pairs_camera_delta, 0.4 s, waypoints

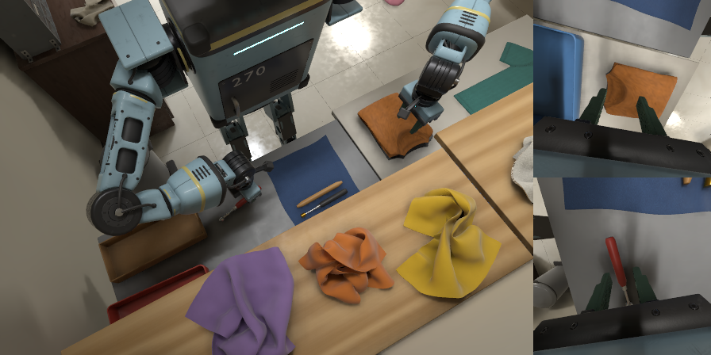R -62 54 1041, 6 38 92, 64 70 -33, 36. L 414 -163 963, 6 37 93, -46 -81 35, 50. Base. Camera 1045, -6 -37 -93

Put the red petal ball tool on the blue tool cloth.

R: position x=-14 y=+3 z=+6 rotation rx=+0.0 ry=-0.3 rz=-0.7 | L: position x=+0 y=+0 z=+1 rotation rx=+0.1 ry=+0.0 rz=+0.0 | base forward=+0 left=+0 turn_left=+0.0
